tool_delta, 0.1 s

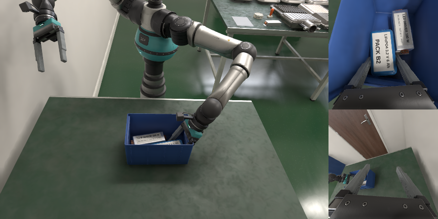R -327 408 617, 27 52 -81, -89 46 1, 80. L 83 713 530, -49 86 -13, -26 0 97, 70. Camera 737, 4 69 72, 100 -7 0

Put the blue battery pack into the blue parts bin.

R500500500 L500500500500499500510
